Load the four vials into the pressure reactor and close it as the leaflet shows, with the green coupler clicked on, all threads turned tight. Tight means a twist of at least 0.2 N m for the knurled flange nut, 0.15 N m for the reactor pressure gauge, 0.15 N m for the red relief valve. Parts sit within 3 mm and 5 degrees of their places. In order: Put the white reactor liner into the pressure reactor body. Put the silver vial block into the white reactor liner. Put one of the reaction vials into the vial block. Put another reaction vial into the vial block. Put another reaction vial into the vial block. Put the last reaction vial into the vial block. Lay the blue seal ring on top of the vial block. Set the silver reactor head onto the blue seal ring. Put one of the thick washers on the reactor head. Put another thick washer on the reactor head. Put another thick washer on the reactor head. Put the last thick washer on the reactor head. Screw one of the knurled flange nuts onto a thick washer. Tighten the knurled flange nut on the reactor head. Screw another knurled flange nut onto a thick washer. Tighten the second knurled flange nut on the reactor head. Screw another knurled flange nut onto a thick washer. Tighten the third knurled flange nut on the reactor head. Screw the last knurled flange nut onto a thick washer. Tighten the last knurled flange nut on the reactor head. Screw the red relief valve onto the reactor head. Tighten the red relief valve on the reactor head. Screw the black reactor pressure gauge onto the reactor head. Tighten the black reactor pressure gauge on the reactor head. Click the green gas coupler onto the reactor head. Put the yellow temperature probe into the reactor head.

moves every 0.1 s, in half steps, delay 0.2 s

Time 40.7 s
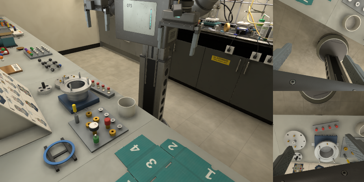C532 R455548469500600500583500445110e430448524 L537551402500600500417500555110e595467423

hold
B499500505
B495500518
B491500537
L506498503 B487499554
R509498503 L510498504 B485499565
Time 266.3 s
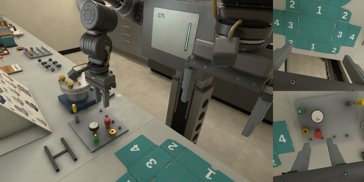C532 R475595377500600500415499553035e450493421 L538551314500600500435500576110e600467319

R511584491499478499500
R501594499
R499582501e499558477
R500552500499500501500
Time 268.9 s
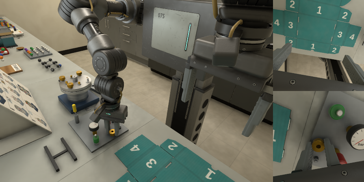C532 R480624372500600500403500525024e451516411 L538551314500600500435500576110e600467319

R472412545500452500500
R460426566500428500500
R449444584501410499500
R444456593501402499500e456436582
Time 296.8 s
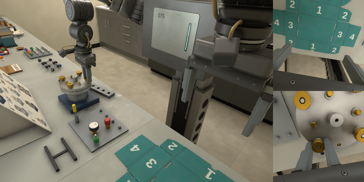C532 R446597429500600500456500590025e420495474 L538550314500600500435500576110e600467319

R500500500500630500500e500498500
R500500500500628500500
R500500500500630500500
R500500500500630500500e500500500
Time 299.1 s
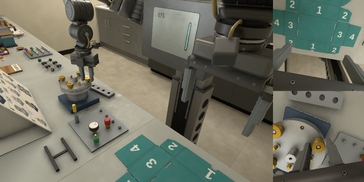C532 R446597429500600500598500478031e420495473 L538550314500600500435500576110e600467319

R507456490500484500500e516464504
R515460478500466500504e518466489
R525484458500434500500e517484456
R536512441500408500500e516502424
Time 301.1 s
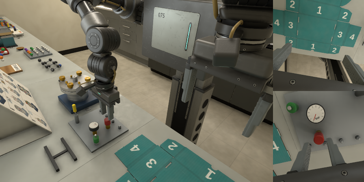C532 R475611382500600501430500572035e446502420 L538551314500600500435500576110e600467319

hold
R500516500
R499530501
R500540503
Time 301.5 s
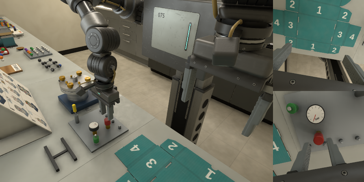C532 R474612382500600500431500572035e446502420 L538550314500600500435500576110e600467319

R499536501
R501524501
R500510500
hold
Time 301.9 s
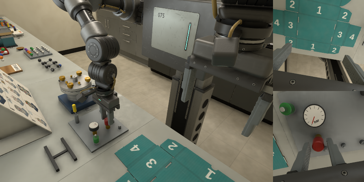C532 R474619382500600501431500572035e445508418 L538551314500600500435500576110e600467319

R499500501500500500465
hold
hold
hold
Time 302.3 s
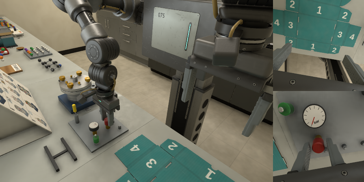C532 R474619382500600500431500572024e445508418 L538550314500600500435500576110e600467319

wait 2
R500484500
R497466503500494500500
R484442518499468501500
R470430535500438500500e486426547
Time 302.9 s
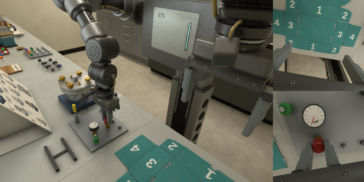C532 R474617382500600500431500572023e445508419 L538551314500600500435500576110e600467319

R456432550499412499500e481422562
R450444557500398500500e468444569
R447454560500392500500e457464575
R447456557500392500500e459470576
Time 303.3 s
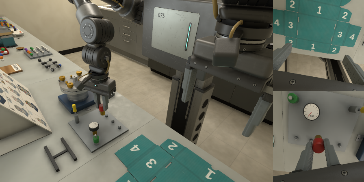C532 R467603391500600500403500525023e441493430 L538551314500600500435500576110e600467319

R447458557500392500500e459476582
R445456559500390500500e466474583
R447456560501390501500e463486586
R444454560501390501500
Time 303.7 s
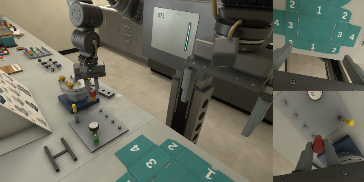C532 R457596401500600499408500461023e435488443 L538551314500600500435500576110e600467319

R447456560500390500500
R445458559500390500500e476490590
R450470557501394501500e477502580
R452484551501404501500e484502567
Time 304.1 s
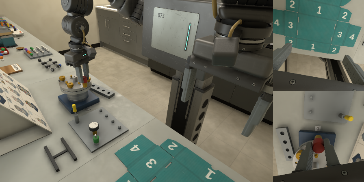C532 R445586414500600499469499405023e428484465 L538550314500600500435500576110e600467319

R467504535501434501500e490506537
R482518519500462500500e485520519
R496518504e487522502
hold
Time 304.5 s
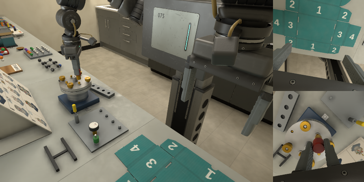C532 R438585422500600500515500401023e425485474 L538550315500600500435500576110e600467319

hold
hold
R501506501
R500514500
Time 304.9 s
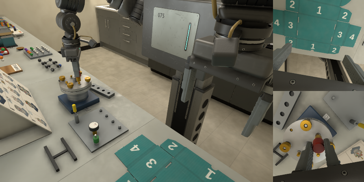C532 R438587422500600500519500402023e424488475 L538551314500600500435500576110e600467319

R500518500
R499514499
R500508500
hold
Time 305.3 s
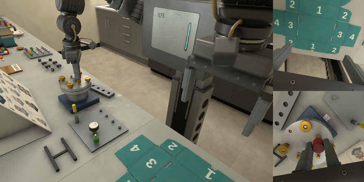C532 R438590422500600500519500402023e423490474 L538551314500600500435500576110e600467319

hold
hold
R501502499500548500500
R501502499500598500500
R501502499500626500500e497506500
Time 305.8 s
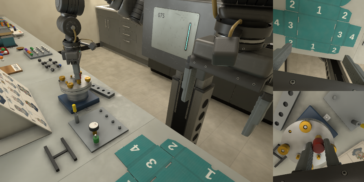C532 R438590422500600500517500401023e422490474 L538550314500600500435500576110e600467319

R501502499500632500500
R501502499500630500500
R501502499500632500500e497508500
R501502499500630500500
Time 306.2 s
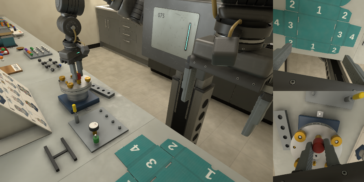C532 R438590422500600500437500422023e422492474 L538550314500600500435500576110e600467319

R500502500500630500500
R500502500500630500500e497506500
R500502500501632499500
R500502500500630500500
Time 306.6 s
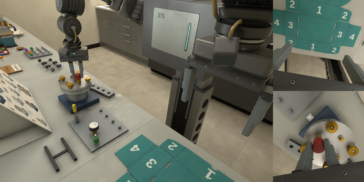C532 R438590422500600500401500489023e421493474 L538550314500600500435500576110e600467319

R500502500500630500500e496506502
R500502500499632499500
R500502500500632500500
R500502500500632500500e497508500
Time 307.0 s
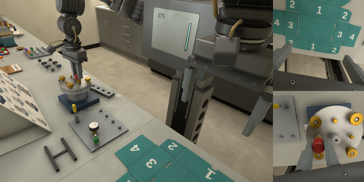C532 R438590422500600500437500578023e420494475 L538550314500600500435500576110e600467319

R500502500499628499500
R500502500500630500500e497504500
R500502500500630500500
R500502500499632499500
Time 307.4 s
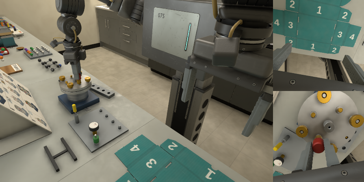C532 R438590422500600500512500599023e420495475 L538551314500600500435500576110e600467319

R501502499499632499500e497506503
R501502499500630500500
R501502499500630500500
R501502499500630500500e496506504
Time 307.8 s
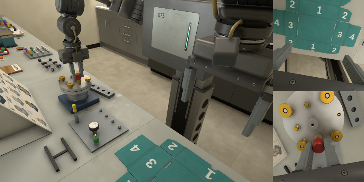C532 R438590422500600500590500543023e419497475 L538550314500600500435500576110e600467319

R501502499500622500510
R501502499500578500507
R501502499500534500500
hold
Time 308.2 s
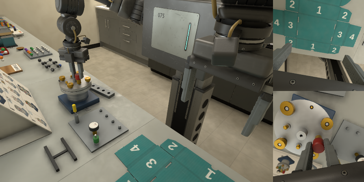C532 R438590422500600500592500460023e419498475 L538550314500600500435500576110e600467319

R500500500500492500500
R500498500500450500500
R499498501500404500500e501494501
R500500500500376500500
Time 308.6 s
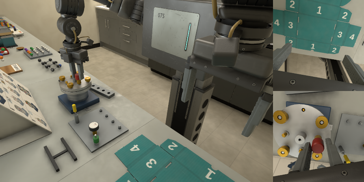C532 R438591422500600500590500456030e419498475 L538551314500600500435500576110e600467319

R500500500500370500500e503490500
R501500501500370500500
R500500500500370500500
R500500500500370500500e503492500
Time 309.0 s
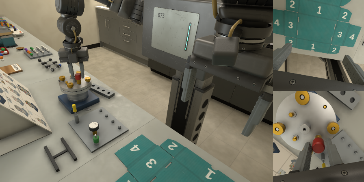C532 R438590422500600500592500539030e419497475 L538550314500600500435500576110e600467319

R500500500500370500500
R501500501500370500500
R501500501500370500500e503492500
R500500500499370499500
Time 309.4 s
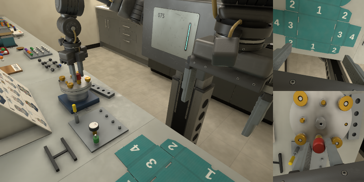C532 R438590422500600500537500593030e420496474 L538551314500600500435500576110e600467319

R499498499499370499500
R500500500500370500500e504492498
R500500500499370501500
R500500500499370501500
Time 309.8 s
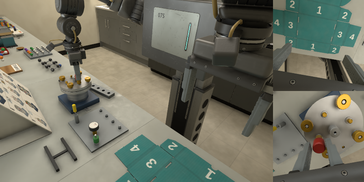C532 R438590422500600500451500587030e420495475 L538550314500600500435500576110e600467319

R500498500500370500500e503490500
R499500501500370500500
R500500500500370500500
R500500500500370500500e504492498
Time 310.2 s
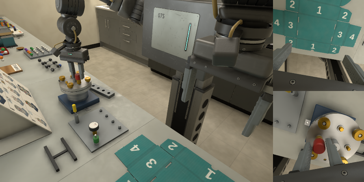C532 R438590422500600500400500505030e421493474 L538550314500600500435500576110e600467319

R500500500500370500500
R500500500500372500500
R501500501500378500469e503490500
R500500500500420500500
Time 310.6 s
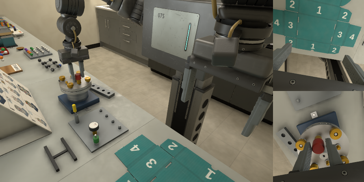C532 R438590422500600500426500433030e422492474 L538551314500600500435500576110e600467319

R500500500500466500500
hold
R500500500500508500500
R500500500500550500500
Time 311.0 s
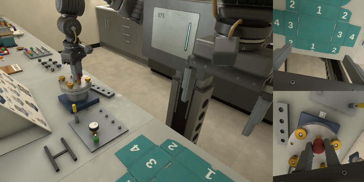C532 R438590422500600500475500403024e422491473 L538550314500600500435500576110e600467319

R500500500500596500500
R500500500500624500500e497504503
R500500500500628500500
R500500500500630500500
